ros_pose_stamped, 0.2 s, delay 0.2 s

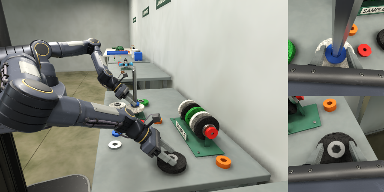R 535 -447 43, 71 -31 -63, -40 -92 0, 62. L 541 8 92, 67 -34 -65, -45 -89 0, 49. Base. Camera 247 -937 467, 33 89 -32, 94 -35 0
right_pose: {position: {x: 0.5354, y: -0.4474, z: 0.0426}, orientation: {x: 0.884, y: -0.184, z: 0.421, w: 0.088}}
right_gripper: {position: 0.0620}
left_pose: {position: {x: 0.5408, y: 0.0078, z: 0.0919}, orientation: {x: 0.885, y: -0.210, z: 0.405, w: 0.097}}
left_gripper: {position: 0.0494}
base: {forward: 0.0000, left: 0.0000, turn_left: 0.000}

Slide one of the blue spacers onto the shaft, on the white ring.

right_pose: {position: {x: 0.5355, y: -0.4467, z: 0.0433}, orientation: {x: 0.884, y: -0.185, z: 0.421, w: 0.087}}
right_gripper: {position: 0.0220}
left_pose: {position: {x: 0.5409, y: 0.0083, z: 0.0912}, orientation: {x: 0.885, y: -0.210, z: 0.404, w: 0.097}}
left_gripper: {position: 0.0704}
base: {forward: -0.0001, left: -0.0001, turn_left: -0.001}
